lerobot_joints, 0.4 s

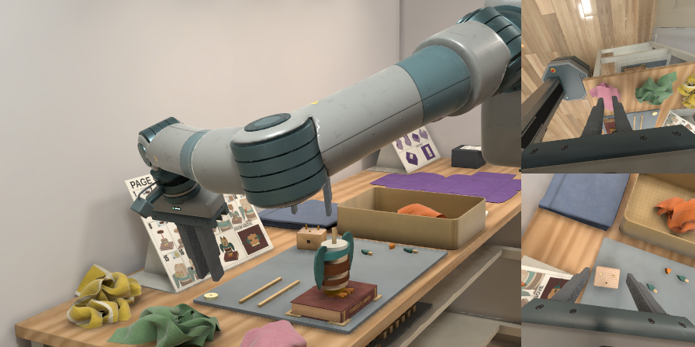R joints 65 28 -72 46 50 -81 -83, 777 -433 119, 7 -33 -94, -97 -23 0, 88. L joints 41 72 -50 108 95 -75 120, 499 392 230, 1 -39 -92, 100 3 0, 20. Torso joints 884. Base. Camera -331 1461 680, 55 -81 -20, -83 -55 -3
{"right_j1.pos": 64.8, "right_j2.pos": 27.8, "right_j3.pos": -71.7, "right_j4.pos": 46.0, "right_j5.pos": 49.7, "right_j6.pos": -80.7, "right_j7.pos": -82.8, "right_grip.pos": 68, "left_j1.pos": 41.1, "left_j2.pos": 71.9, "left_j3.pos": -49.9, "left_j4.pos": 107.8, "left_j5.pos": 94.8, "left_j6.pos": -75.3, "left_j7.pos": 119.6, "left_grip.pos": 16, "t1.pos": 883.7, "forward.pos": 0.0, "left.pos": 0.0, "turn_left.pos": 0.0}

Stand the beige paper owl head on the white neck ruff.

{"right_j1.pos": 63.0, "right_j2.pos": 24.8, "right_j3.pos": -71.7, "right_j4.pos": 39.1, "right_j5.pos": 48.9, "right_j6.pos": -76.0, "right_j7.pos": -84.8, "right_grip.pos": 68, "left_j1.pos": 41.1, "left_j2.pos": 71.9, "left_j3.pos": -49.9, "left_j4.pos": 107.7, "left_j5.pos": 94.8, "left_j6.pos": -75.3, "left_j7.pos": 119.6, "left_grip.pos": 16, "t1.pos": 883.7, "forward.pos": 0.0, "left.pos": 0.0, "turn_left.pos": 0.0}
